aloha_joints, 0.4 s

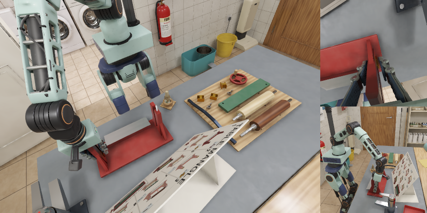R joints 35 55 5 78 -11 56 -21, 487 -310 890, -17 1 -98, -7 -100 0, 32. Torso joints 427. Base. Camera 848 -196 1407, -60 27 -75, 52 85 -11
[0.609, 0.964, 0.090, 1.360, -0.190, 0.983, -0.368, 0.23, 0.427, 0.000, 0.000, 0.000]

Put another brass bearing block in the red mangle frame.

[0.611, 0.924, 0.092, 1.368, -0.185, 1.013, -0.372, 0.23, 0.427, 0.000, 0.000, 0.000]
